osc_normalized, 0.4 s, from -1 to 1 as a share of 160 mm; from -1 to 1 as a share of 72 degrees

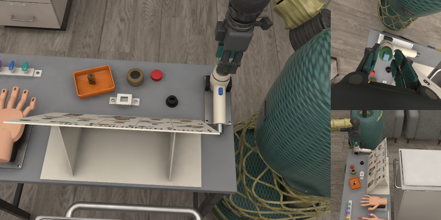R 355 -45 142, 0 1 -100, -7 100 1, 40. Camera 489 485 844, 2 -46 -89, -99 -11 4

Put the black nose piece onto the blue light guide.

[0.127, 0.068, 0.098, -0.003, -0.001, 0.000, 0.15]
